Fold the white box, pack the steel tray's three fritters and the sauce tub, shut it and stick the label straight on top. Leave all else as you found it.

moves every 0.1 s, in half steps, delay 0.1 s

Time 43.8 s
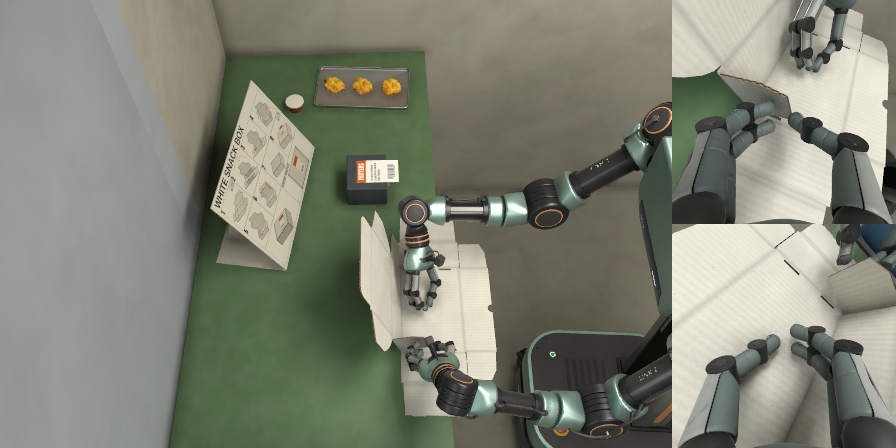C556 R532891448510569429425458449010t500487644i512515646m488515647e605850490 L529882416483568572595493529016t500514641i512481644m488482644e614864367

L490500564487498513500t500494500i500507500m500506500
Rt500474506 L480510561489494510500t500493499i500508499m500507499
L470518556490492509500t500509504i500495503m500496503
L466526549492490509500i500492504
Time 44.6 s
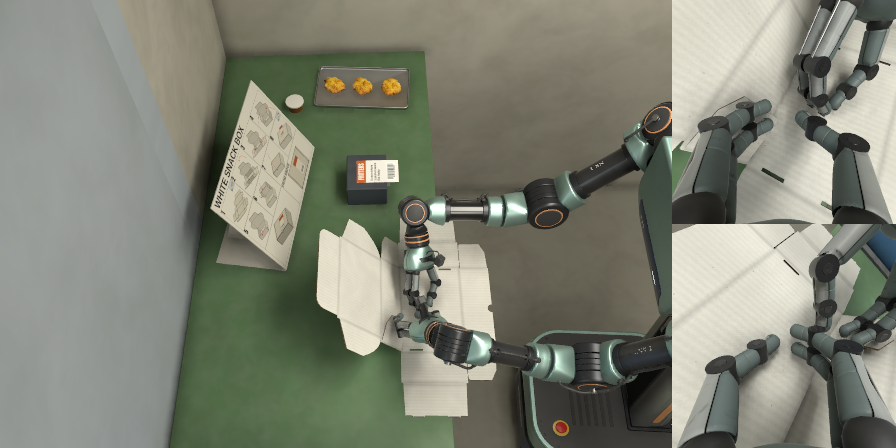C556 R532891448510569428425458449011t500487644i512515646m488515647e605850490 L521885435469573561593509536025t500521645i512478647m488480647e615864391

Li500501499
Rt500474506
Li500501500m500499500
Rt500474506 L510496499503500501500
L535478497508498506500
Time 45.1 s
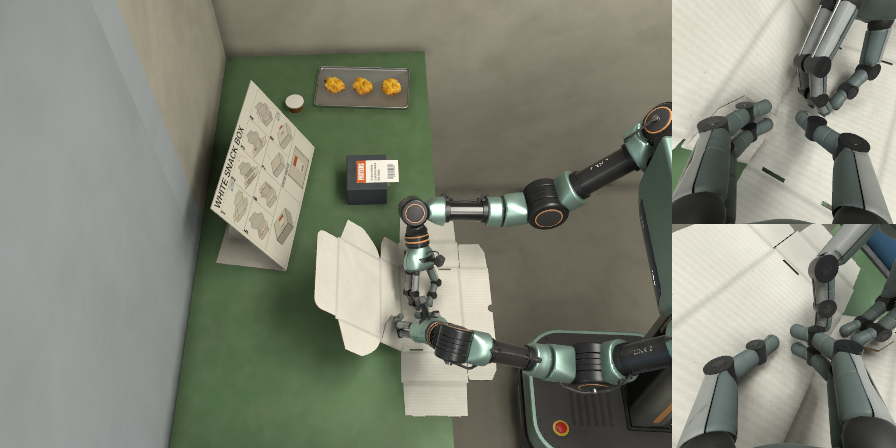C556 R532891448510569428425458449012t500486643i512515646m488515647e605850490 L522885435469573561593510536025t500522645i512479647m488480647e615864391

L559464493513498513500m500499500
R507530502502500499500 L572462489516496516500m500499500
L578476487516496516500
L587498484518494517500
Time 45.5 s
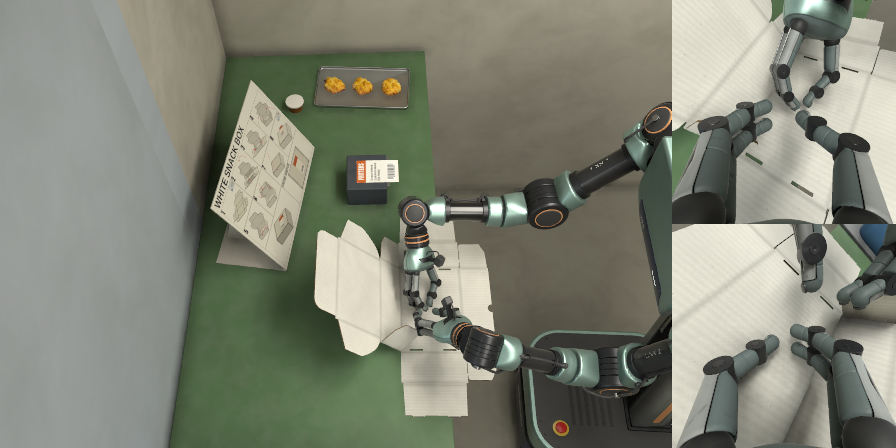C556 R532891448510569428425458449012t500486643i512515646m488515647e605850490 L534877433460563566591515540026t500522645i512479647m488479647e628870391

Rt500474507 L591516482518494517500
L597528481518492517500m500501500
L595532481516492516500
L591534482515490514500
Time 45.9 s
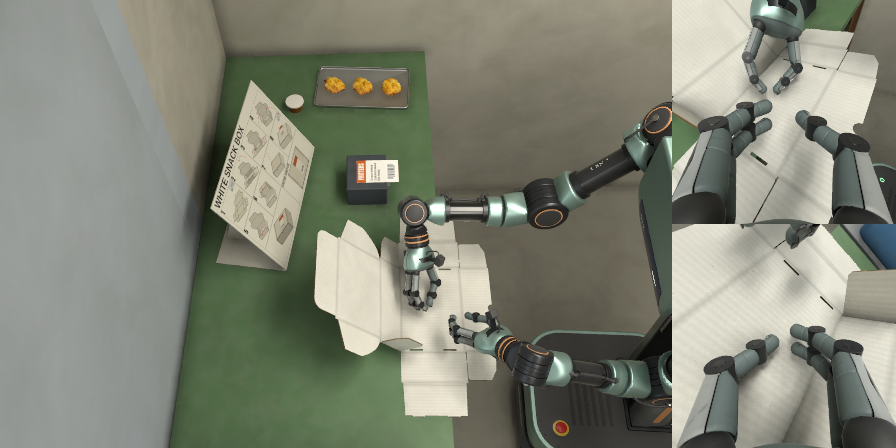C556 R532891448510569428426457449012t500486644i512515646m488515647e605850490 L554880430450549571586521547025t500522645i512479647m488479647e655874386

L593538482515488514500
L595544481515488512500
L587546482512488511500
L574546482511488507500
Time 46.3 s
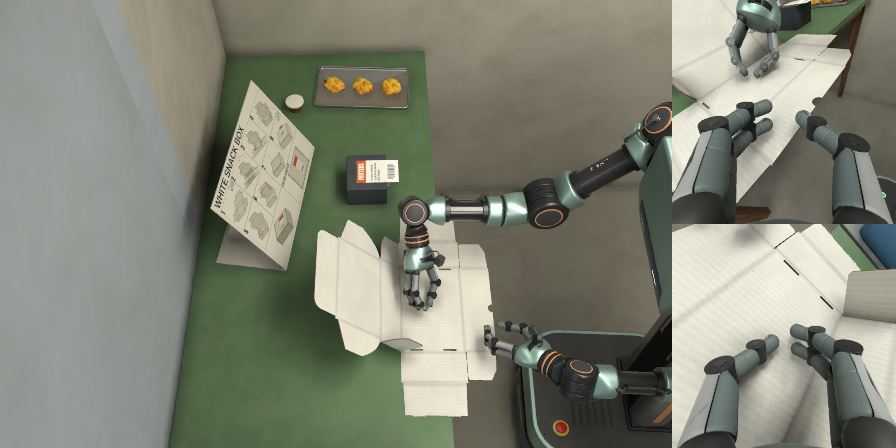C556 R532891448510569428426457449012t500486644i512515646m488515647e605850490 L574887426439536571580524556025t500522645i512479647m488480647e685868381

L561548482510488505500
L547548482508488506500
L530550482508490504500
L506546485509492501500
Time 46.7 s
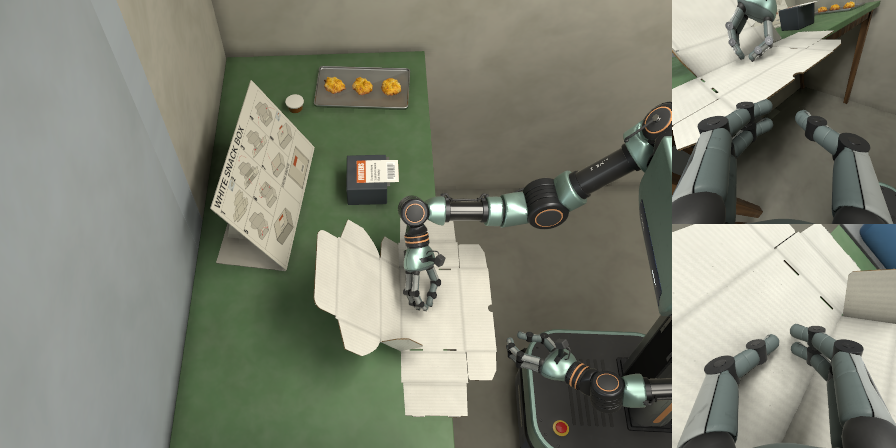C556 R532891448510569428426457449012t500486644i512515646m488515647e605850490 L586896421432529567573523564025t500522645i512479647m488480647e701858378

R506532500 L484538489509494501500
L470530491
Rt500475506 L463522496504500501500
L460518501506502498500
